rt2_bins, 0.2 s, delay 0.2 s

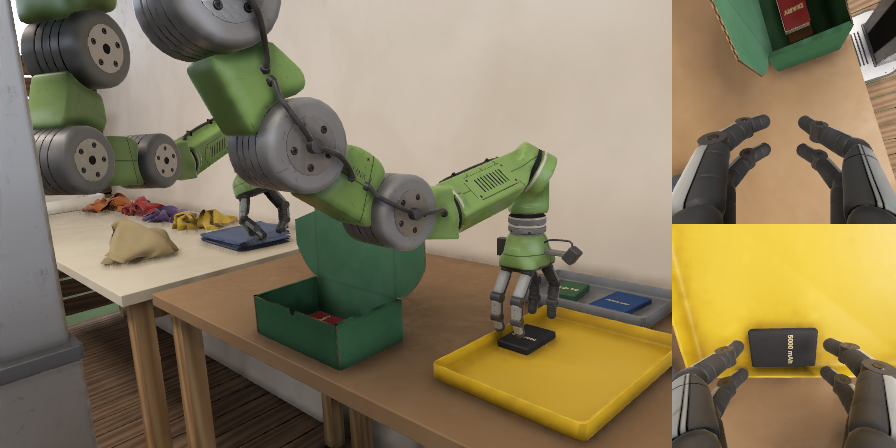R 606 -249 51, -1 0 -100, -100 3 1, 88, tips 18 -52 147, 18 52 146, -18 52 147, -18 -52 147. L 478 309 165, 9 -33 -94, -93 30 -20, 30, tips 18 23 147, 18 -23 147, -18 -23 146, -18 23 147. Base. Camera -195 -676 406, 65 73 -20, 74 -67 -7

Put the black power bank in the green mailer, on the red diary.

0 127 128 126 128 128 128 38 128 128 128 128 128 128 128 128 129 128 128 128 128 128 128 128 128 128 193 128 128 128 128 128 128 128 128 128 128 128 128 128 128 128
